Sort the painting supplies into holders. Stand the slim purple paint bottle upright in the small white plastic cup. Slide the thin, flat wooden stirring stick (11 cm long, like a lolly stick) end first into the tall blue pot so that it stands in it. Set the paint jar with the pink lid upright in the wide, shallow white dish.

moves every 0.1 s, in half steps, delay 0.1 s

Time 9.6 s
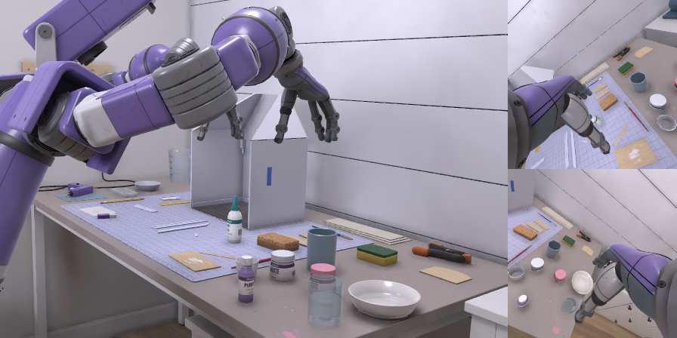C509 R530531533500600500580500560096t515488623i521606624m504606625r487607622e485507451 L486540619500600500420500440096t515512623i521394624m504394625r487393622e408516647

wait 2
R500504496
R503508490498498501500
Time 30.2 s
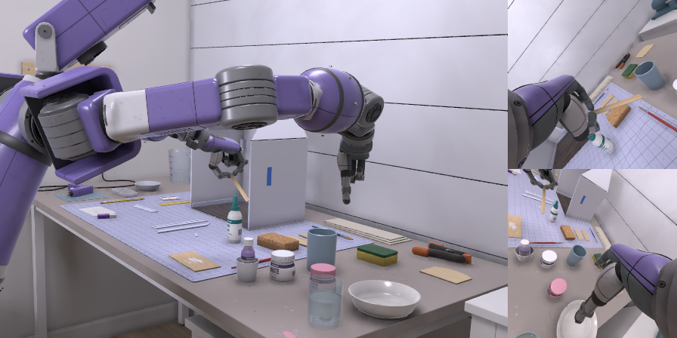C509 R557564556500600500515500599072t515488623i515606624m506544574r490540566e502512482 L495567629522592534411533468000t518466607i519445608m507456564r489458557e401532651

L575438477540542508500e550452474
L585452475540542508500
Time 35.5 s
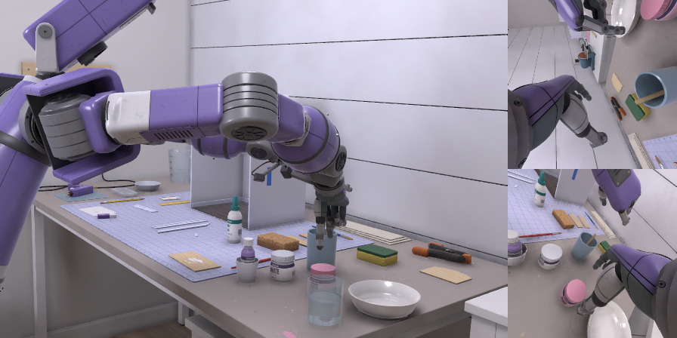C509 R548592564500600500537500593054t515499625i515593626m507544574r491540565e504516484 L558569614558551564426500567057t517502624i515403625m507456574r490460566e441534613

Rt500506500i500494500m500500498r500500499 L500482500t498505499
R500506500t500498499i500503499m500500501r500500501
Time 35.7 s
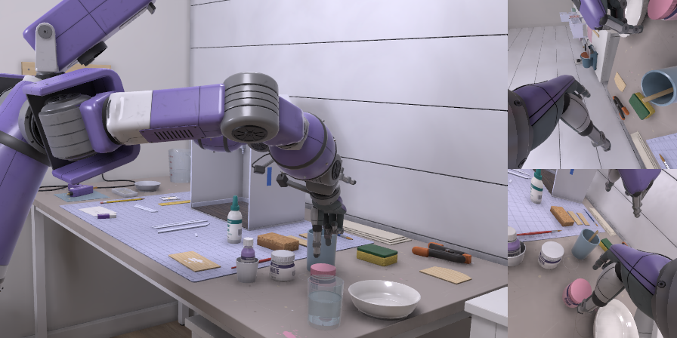C509 R547596565500600500540500592054t515499625i515593626m506544574r490540565e504516486 L558565613558551564426500567069t517510624i515396624m507456574r490460566e441532613

Rt500496499
hold
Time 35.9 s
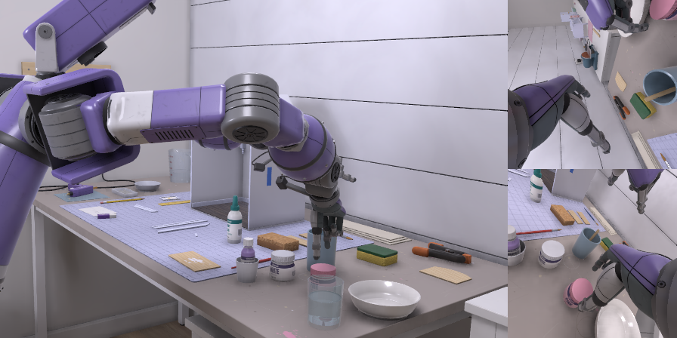C509 R547597565500600500540500592049t515503625i515590626m506544573r490540565e504516486 L558564614557551564426500567071t515512623i515396624m507456574r490460566e441531613

Ri500502500
Rt500498500i500502500m500500504r500500501
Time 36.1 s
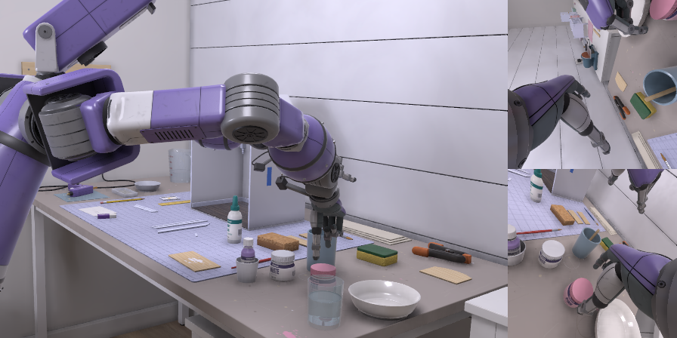C509 R547597565500600500540500592057t515498624i515596625m506544574r490540566e504516486 L558564614558551564426500567071t515512623i515396624m507456574r490460566e441531613

Rt500496500i502505500m499504521r500498513
Rt500493500i504507500m498527543r499510539
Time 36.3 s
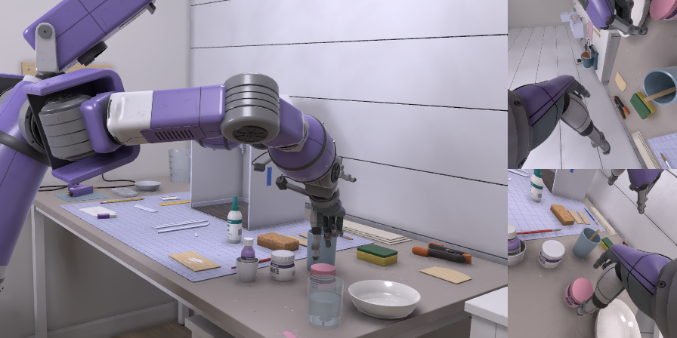C509 R547597565500600500540500592058t515497624i515597625m506543578r490540567e504516486 L558564614558551564426500567071t515512623i515396624m507456574r490460566e441531613

Rt500493499i505507499m499552543r498547553
Rt500495499i502504500m499550526r498564538
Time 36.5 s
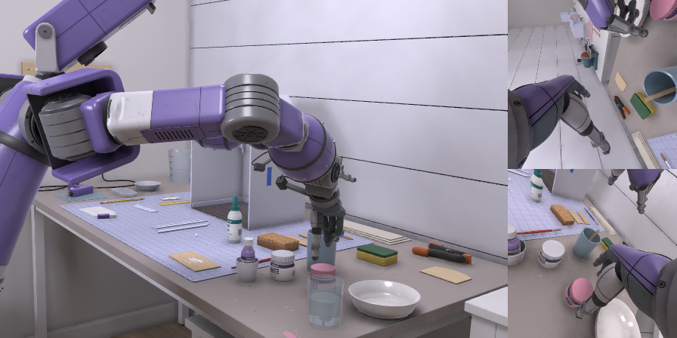C509 R547597565500600500540500592074t515491624i519603625m505558611r489543597e504516486 L558564614558551564426500567071t515512623i515396624m507456574r490460566e441531613

Ri502501499m500531506r499553513
Ri501502499m500516499
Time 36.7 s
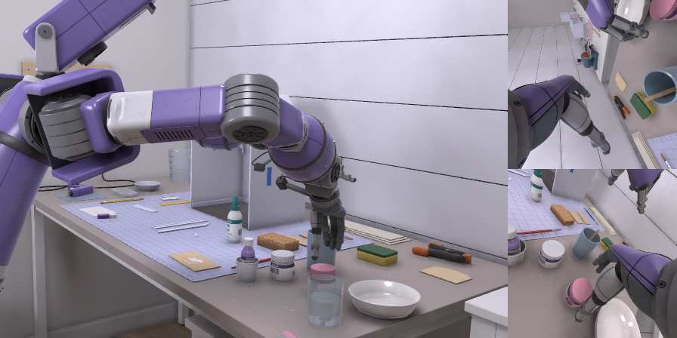C509 R547597565500600500540500592095t515489623i520604625m504594626r488591624e504516486 L558564614558551564426500567071t515512623i515396624m507456574r490460566e441531613

Rm500509500r500509498
Rr500503499
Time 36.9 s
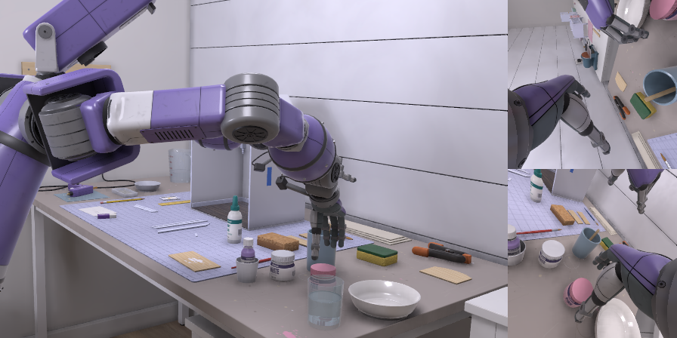C509 R547597565500600500540500592096t515488623i521606624m504603625r488605622e504516486 L558564614558551564426500567071t515512623i515396624m507456574r490460566e441531613

R500502500t500502501i500492502m500495500r500499499
R500514500t500508502i500486502m500488500r500492500
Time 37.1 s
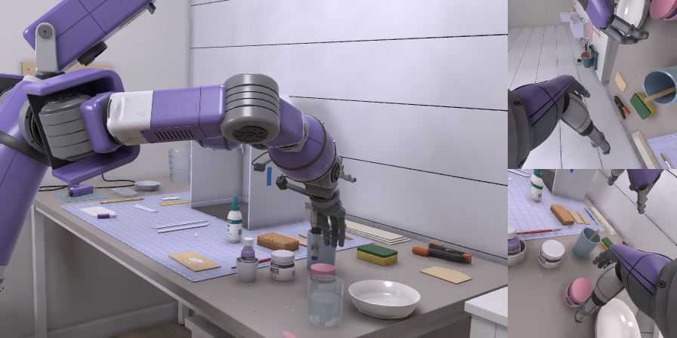C509 R547597565500600500540500592096t515488623i521606624m504606626r488606622e504516486 L558564614558551564426500567071t515512623i515396624m507456574r490460566e441531613

R499530498t500512501i500486501m500489500r500488500
R499546498t500513501i500496500m500495500r500488500
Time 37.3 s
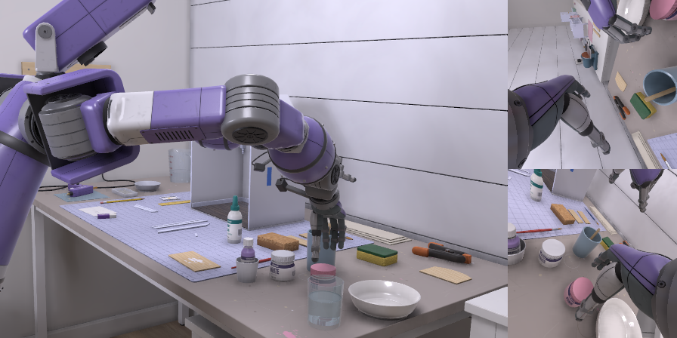C509 R547599565500600500540500592088t515493624i521595626m504597626r488601622e504517486 L558564614558551564426500567071t515512623i515396624m507456574r490460566e441531613

R500556500i500498500m500495500r500495500
R500554500t500495499m500499500r500497500
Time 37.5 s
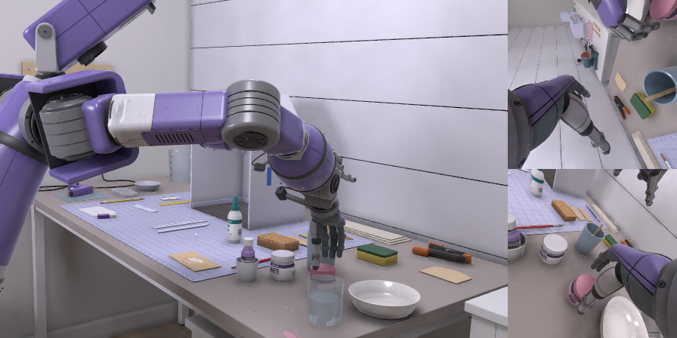C509 R547604565500600500540500592076t515502627i521592626m504594626r488593622e505519487 L558564614558551564426500567071t515512623i515396624m507456574r490460566e441531613

R500548500t500499500i500493500m500497500
R500534500t500499499i500499500
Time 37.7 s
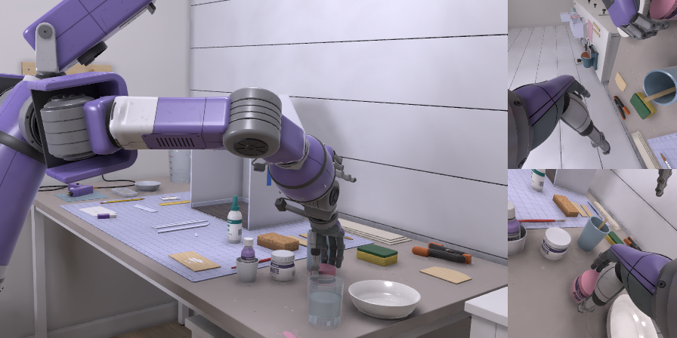C509 R547610565500600500540500592077t515499625i521591626m504592626r488592622e505522489 L558564614558551564426500567071t515512623i515396624m507456574r490460566e441531613

R500524500t500500499r500499500
R500514500t500499499
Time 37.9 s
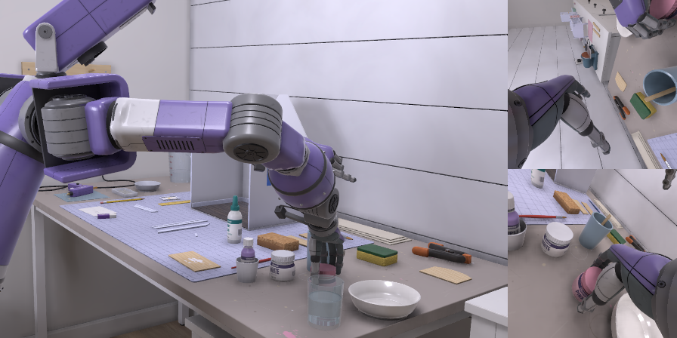C509 R547613565500600500540500592073t515501625i521589626m504591626r488591622e506525490 L558564614558551564426500567071t515512623i515396624m507456574r490460566e441531613

Rt500501500
Rt500503500
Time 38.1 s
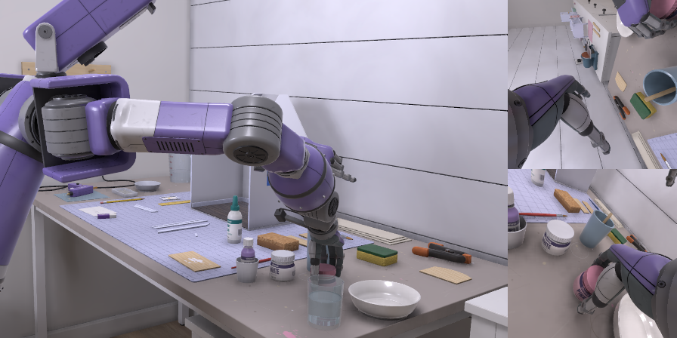C509 R547614565500600500540500592075t515500625i521590626m504591626r488591622e506526490 L558564614558551564426500567071t515512623i515396624m507456574r490460566e441531613

Rt500506500i500497500m500497500r500497500
Rt500509500i500492500m500491500r500491500
Rt500509500i500489500m500488500r500488500
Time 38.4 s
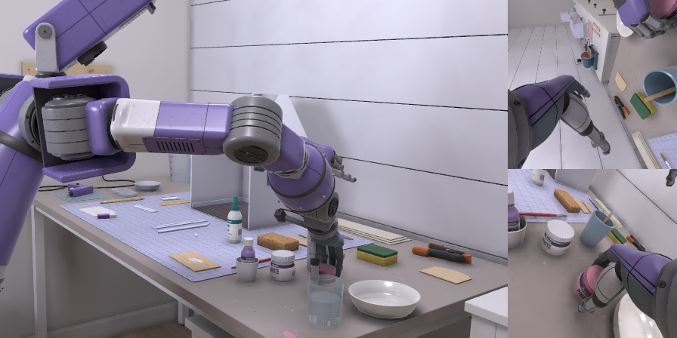C509 R547614565500600500540500592071t515503625i521589626m504590626r488590622e506526490 L558564614558551564426500567071t515512623i515396624m507456574r490460566e441531613

Rt500509500i500491500m500495500r500495500
Rt500507500m500501500r500495500
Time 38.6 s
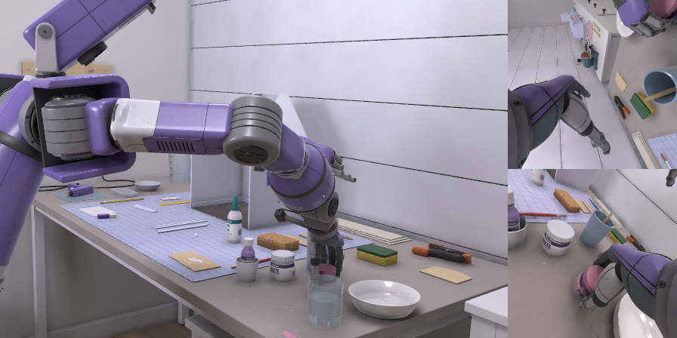C509 R547614565500600500540500592058t515509625i521582626m504583626r488583622e506526490 L558564614558551564426500567071t515512623i515396624m507456574r490460566e441531613

Rt500502499i500498499m500498499r500495500
Rt501509499i500494499m500495499
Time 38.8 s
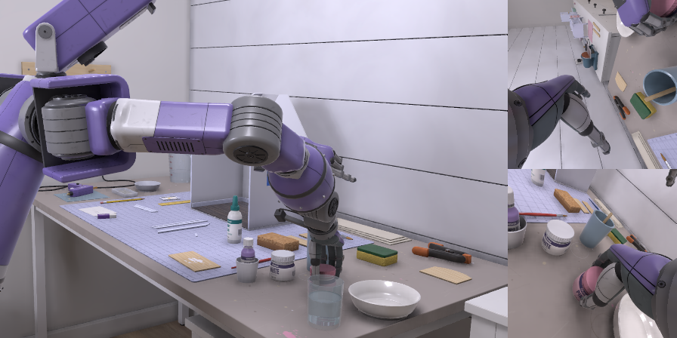C509 R547614565500600500540500592055t515511625i521580626m504582626r488580622e506526490 L558564614558551564426500567071t515512623i515396624m507456574r490460566e441531613

Rt501517498i500489499m500493499
Rt501518498
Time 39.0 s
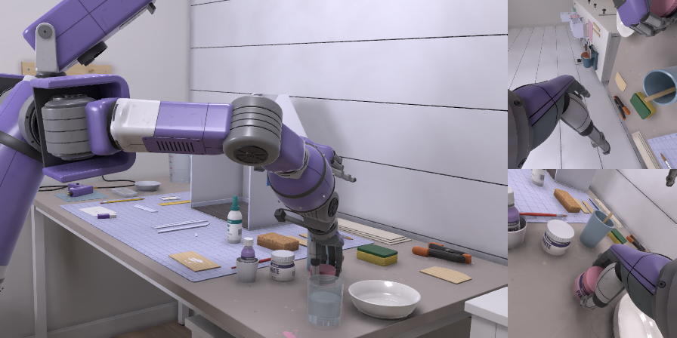C509 R547614565500600500540500592054t515511624i521580625m504581625r488576622e506526490 L558564614558551564426500567071t515512623i515396624m507456574r490460566e441531613

Rt501521497i499487498m500491499r500498500
Rr500496500
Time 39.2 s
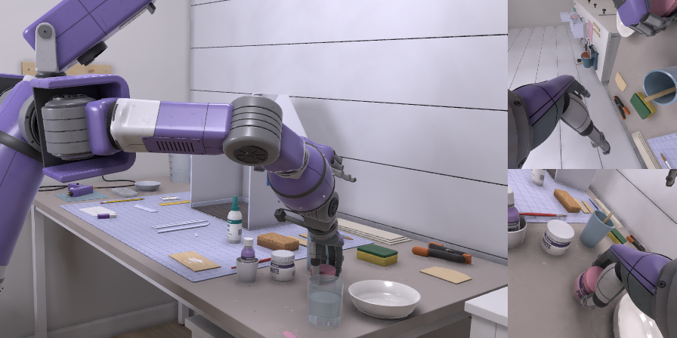C509 R547614565500600500540500592052t515512624i521579625m504580625r488576622e506526490 L558564614558551564426500567071t515512623i515396624m507456574r490460566e441531613

Ri499486498
Ri500487498
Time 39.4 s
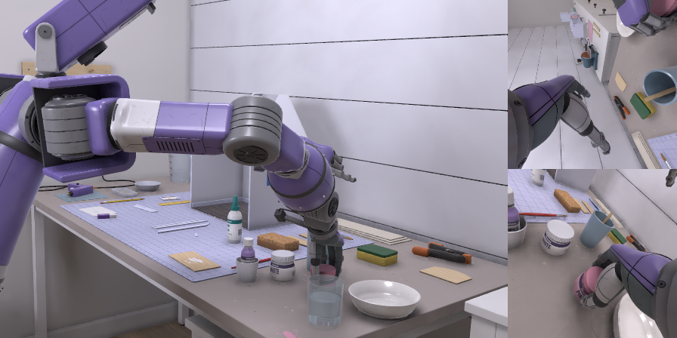C509 R547614565500600500540500592052t515512624i521578625m504579626r488573622e506526490 L558564614558551564426500567071t515512623i515396624m507456574r490460566e441531613

R502498499
R504486499
R507470495500502500500
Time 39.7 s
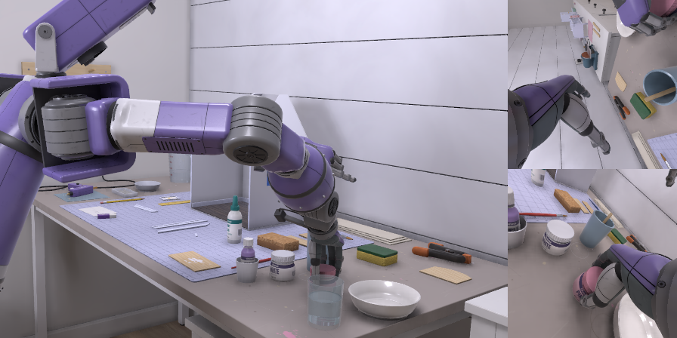C509 R547614565500600500540500592052t515512624i521578625m504579626r488572622e506526490 L558564614558551564426500567071t515512623i515396624m507456574r490460566e441531613

R513450490500508500500
R525438481500518500500
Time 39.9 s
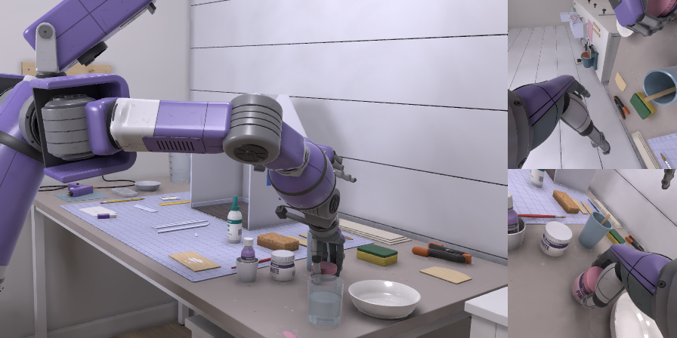C509 R548612565500600500540500592051t515512624i521578625m504579626r488572622e505524489 L558564614558551564426500567071t515512623i515396624m507456574r490460566e441531613

R541440473500526500500
R554452463500532500500
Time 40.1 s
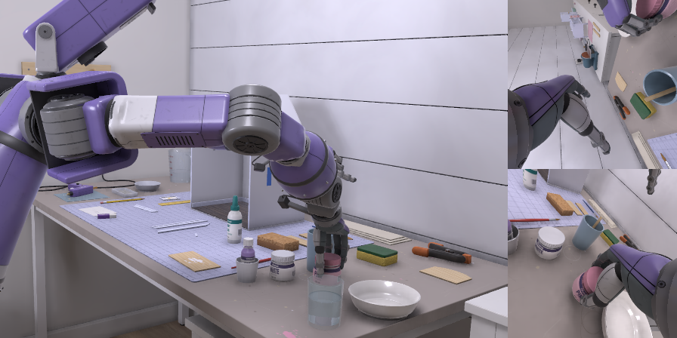C509 R550605563500600500546500589051t515512624i521578625m504579626r488572622e505520487 L558564614558551564426500567071t515512623i515396624m507456574r490460566e441531613

R566468454500534500500
R567484452500534500500
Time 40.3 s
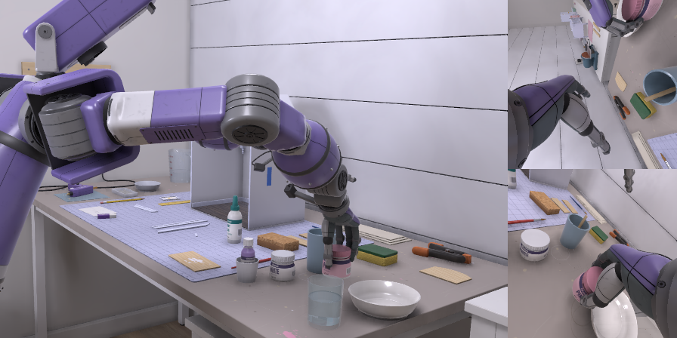C509 R556600559500600500555500583051t515512624i521578625m504579626r488572622e504516486 L558564614558551564426500567071t515512623i515396624m507456574r490460566e441531613

R568496454500532500500
R563502458500530500500
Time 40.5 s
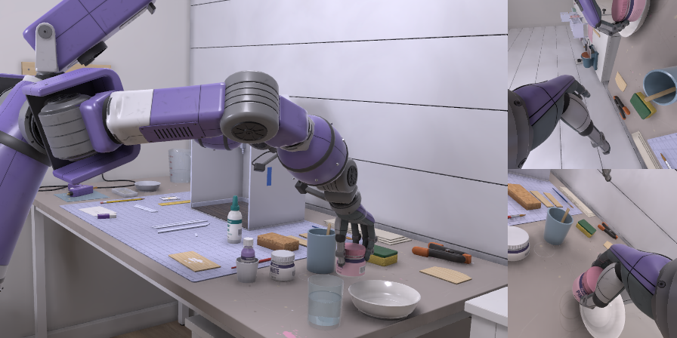C509 R563598554500600500565500576051t515512624i521578625m504579626r488572622e504516485 L558564614558551564426500567071t515512623i515396624m507456574r490460566e441531613

R552504464500526500500
R544506470499520498500
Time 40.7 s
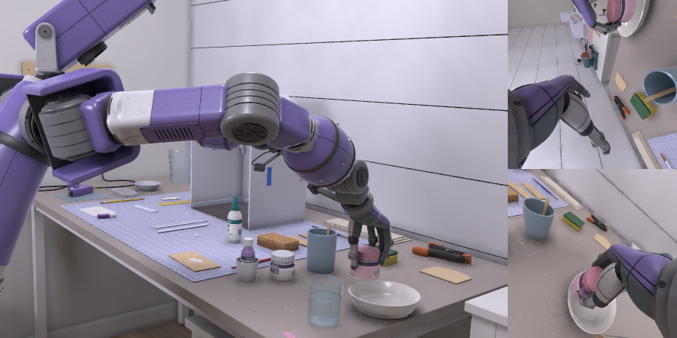C509 R569598549500600501573500568051t515512624i521578625m504579626r488572622e504517486 L558564614558551564426500567071t515512623i515396624m507456574r490460566e441531613

R533508476499512498500
R523508482500508500500
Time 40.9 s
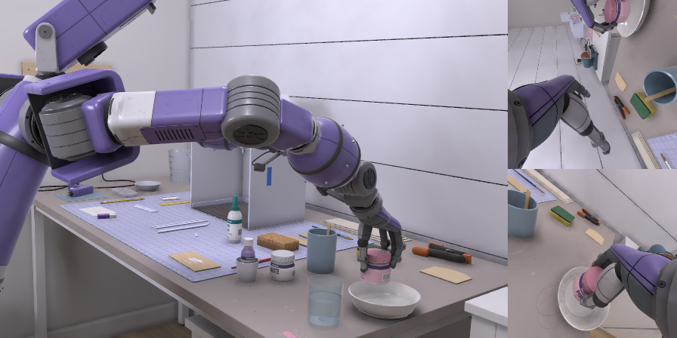C509 R574599546500600501578500562051t515512624i521578625m504579626r488572622e505518487 L558564614558551564426500567071t515512623i515396624m507456574r490460566e441531613

R512506491
hold
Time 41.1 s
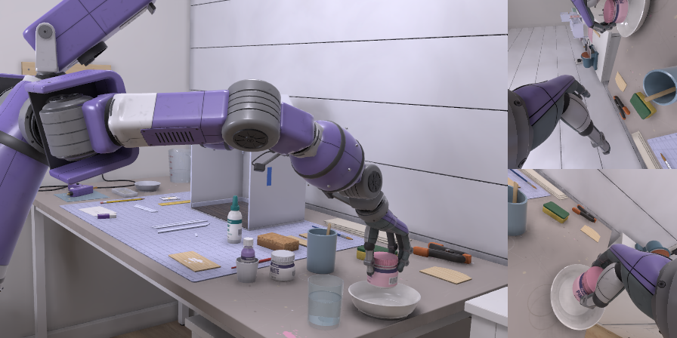C509 R577600544500600501580500560051t515512624i521578625m504579626r488572622e505519488 L558564614558551564426500567071t515512623i515396624m507456574r490460566e441531613

R500500500499500498500
hold
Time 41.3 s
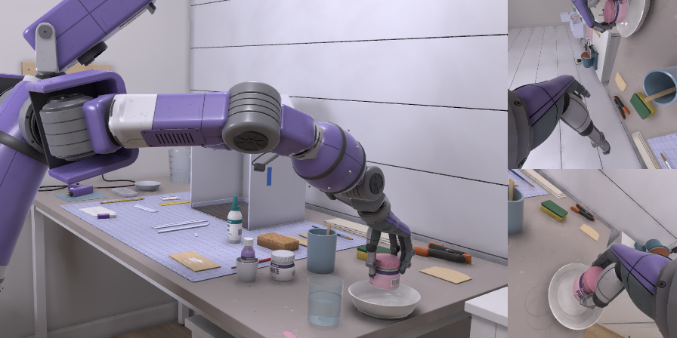C509 R577601544500600501580500559051t515512624i521578625m504579626r488572622e505520488 L558564614558551564426500567071t515512623i515396624m507456574r490460566e441531613

hold
R501514502
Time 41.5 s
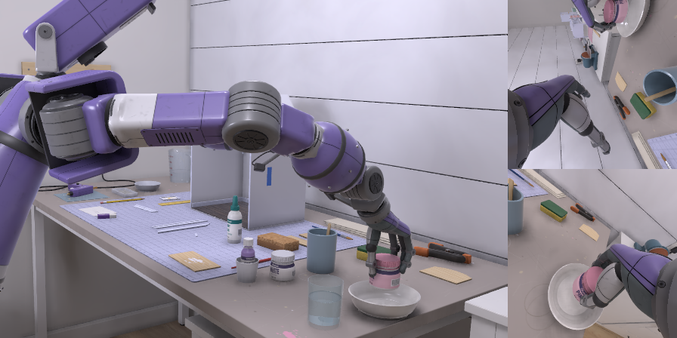C509 R577600544500600500581499559051t515512624i521578625m504579626r488572622e505520488 L558564614558551564426500567071t515512623i515396624m507456574r490460566e441531613

R501530502
R500542500
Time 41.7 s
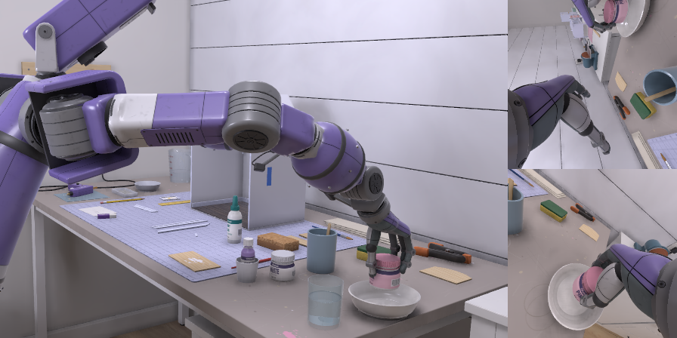C509 R577601544501600500581499559051t515512624i521578625m504579626r488572622e505520488 L558564614558551564426500567071t515512623i515396624m507456574r490460566e441531613

R500540500
R498532501
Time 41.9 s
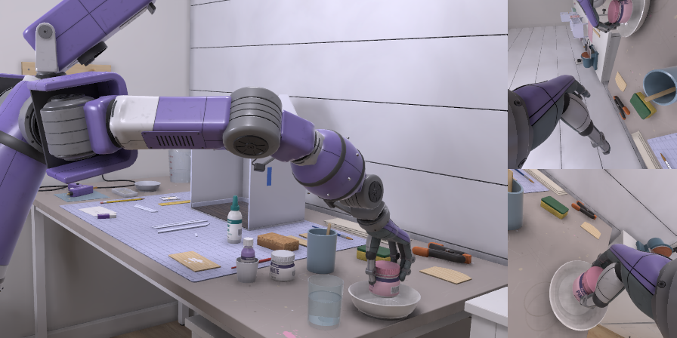C509 R577606544500600500581500559051t515512624i521578625m504579626r488572622e505523489 L558564614558551564426500567071t515512623i515396624m507456574r490460566e441531613

R500522500 L500500500
R500512500
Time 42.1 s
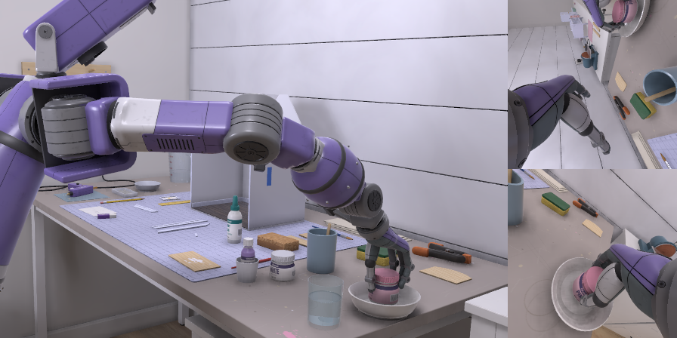C509 R577610544500600500581500559051t515512624i521578625m504579626r488572622e506525490 L558564614558551564426500567071t515512623i515396624m507456574r490460566e441531613

hold
hold
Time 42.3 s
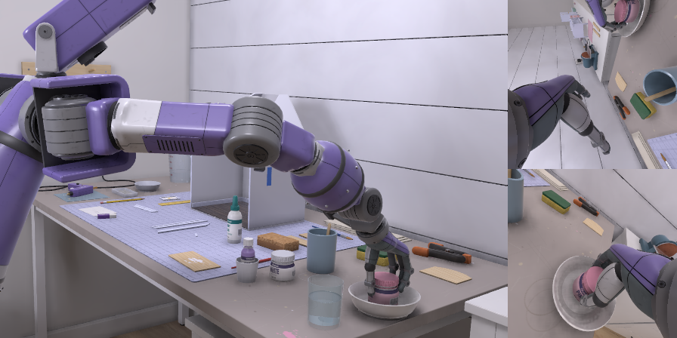C509 R577611544500600500580500559051t515512624i521578625m504579626r488572622e506526491 L558564614558551564426500567071t515512623i515396624m507456574r490460566e441531613

hold
Rt500510499i499494499m500495499
Rt499500500i500499500m500499500
Rt500499500i500501500m500501500r500501500
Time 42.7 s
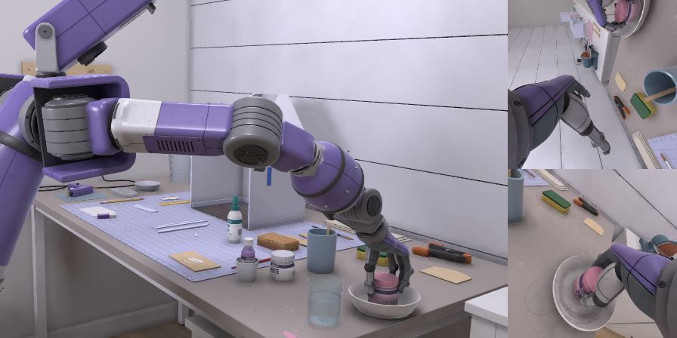C509 R577611544501600500581499559052t515512624i521578625m504579626r488572622e506526491 L558564614558551564426500567071t515512623i515396624m507456574r490460566e441531613

Rt500499500i500502500m500502500r500502500
Rt500498500i500503500m500503500r500503500
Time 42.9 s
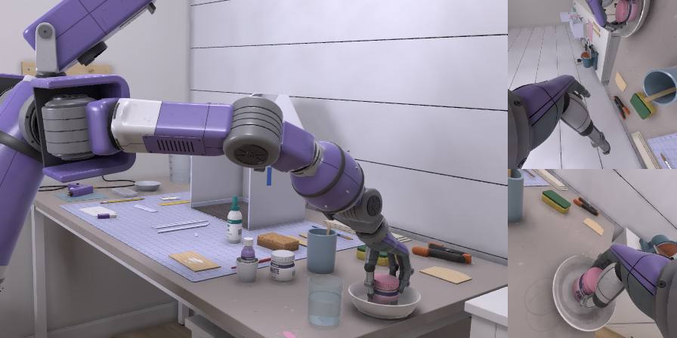C509 R577611544501600500581499559053t515511624i521578625m504579626r488572622e506526491 L558564614558551564426500567071t515512623i515396624m507456574r490460566e441531613

Rt500496500i500505500m500505500r500506500
Rt500495500i500507500m500506500r500514500
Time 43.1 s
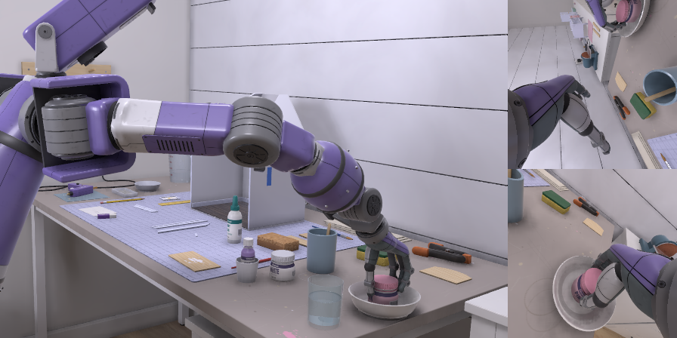C509 R577611544501600500581499559055t515510624i521580625m504581626r488574622e506526491 L558564614558551564426500567071t515512623i515396624m507456574r490460566e441531613

Rt500497500
hold
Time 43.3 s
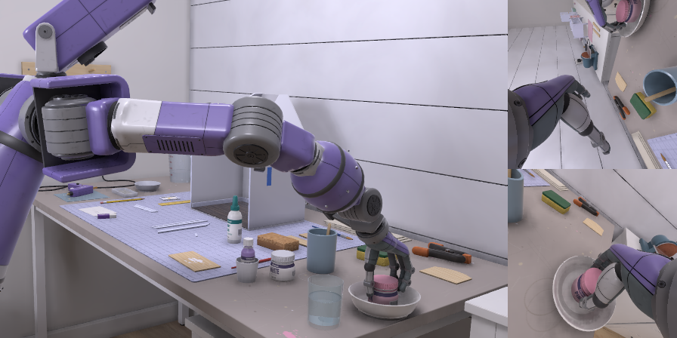C509 R577611544501600500581499559062t515507624i521584625m504585626r488580622e506526491 L558564614558551564426500567071t515512623i515396624m507456574r490460566e441531613

hold
R500494500t500495500i500505500m500505500r500505500
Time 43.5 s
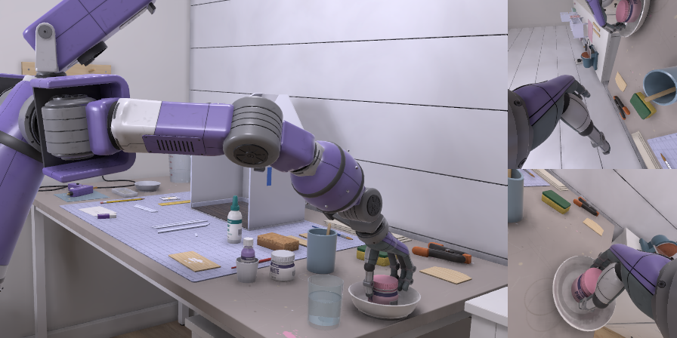C509 R577611544501600500581499559066t515506624i521587625m504587626r488587622e506526491 L558564614558551564426500567071t515512623i515396624m507456574r490460566e441531613

R500480500t500490500i500511500m500511500r500511500
R500458500t500487500i500510501m500514500r500514500
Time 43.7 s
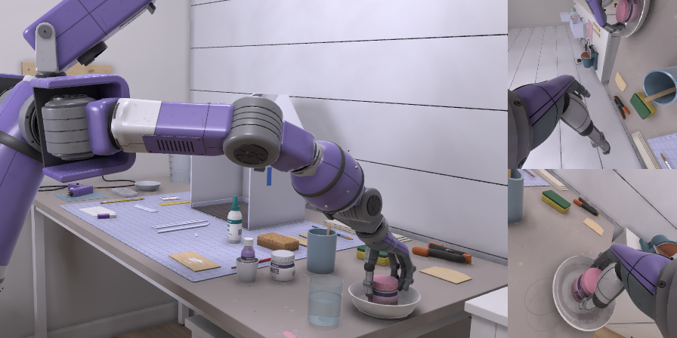C509 R577611544501600500581499559068t515505625i521588625m504588626r488589622e506526491 L558564614558551564426500567071t515512623i515396624m507456574r490460566e441531613

R500436500i500506501
R497420497i500504500
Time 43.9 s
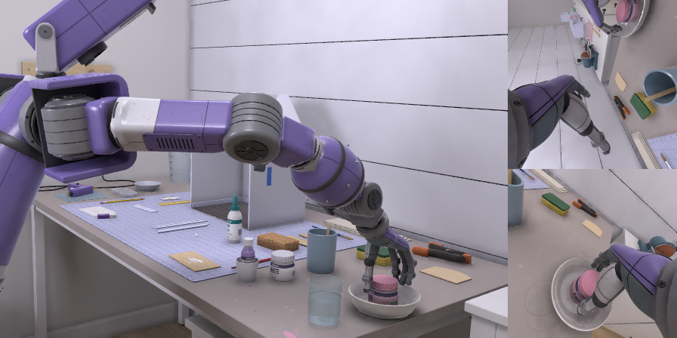C509 R577607544501600500580499559086t515496625i521597626m504598626r488598622e505523490 L558564614558551564426500567071t515512623i515396624m507456574r490460566e441531613

R491410493r500501500
R485408489
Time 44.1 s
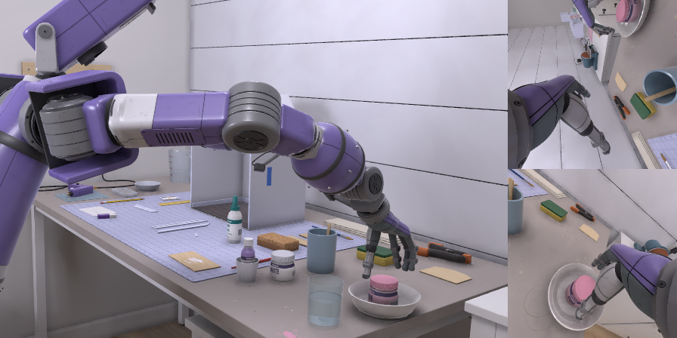C509 R577599544501600500580499559094t515492624i521600626m504602626r488602622e505518487 L558564614558551564426500567071t515512623i515396624m507456574r490460566e441531613

R476414484
R473428481
